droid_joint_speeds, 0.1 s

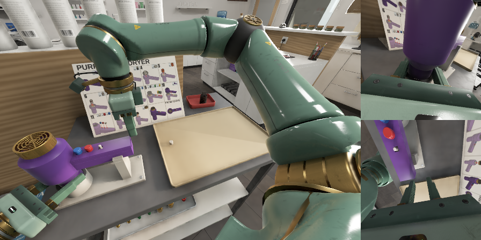R joints 132 34 -102 104 -101 107 -36, 491 -138 159, -1 1 -100, 93 -36 -1, 30. L joints 42 41 -42 115 102 -29 145, 532 43 66, 40 -91 -8, -92 -40 0, 53. Torso joints 205. Base. Head -42 39. Camera 191 -58 409, 58 -52 -62, -67 -75 0

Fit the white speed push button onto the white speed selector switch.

[-0.14, 0.57, -0.22, 0.33, -0.23, -0.18, -0.17, 0.73, 0.00, 0.00, 0.00, -0.01, 0.01, 0.00, -0.01, 0.60, 0.000, 0.000, 0.000, 0.00, 0.00, 0.00]
